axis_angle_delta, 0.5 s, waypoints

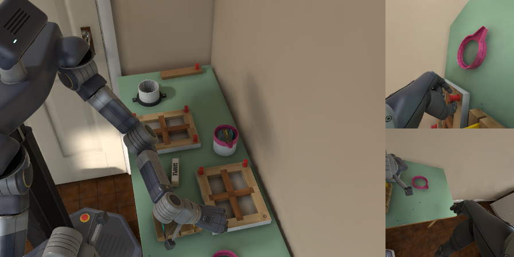R 406 -336 183, -8 16 -98, 97 -20 -11, 96, tips 15 -12 123, 21 106 124, 4 106 125, -13 107 122, -28 104 102. L 605 -37 50, 14 55 -82, -98 18 -4, 13, tips 14 -27 124, 16 -67 126, 6 -43 71, -10 -41 61, -22 -40 55. Base. Camera 642 -655 1163, -14 66 -73, 98 22 2

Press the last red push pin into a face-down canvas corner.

right position: 0.0 0.0 0.0; rotation: -1.00 -0.07 0.03 0.1
left position: -2.2 7.7 5.6; rotation: 0.46 0.77 0.43 0.1; gripper: 1.5; thumb: 0.1 0.2 0.1; index: 0.0 0.0 0.0; middle: 0.0 0.0 0.2; ring: 0.0 0.0 0.4; little: 0.1 0.0 0.3
base: 0.0 0.0 0.0
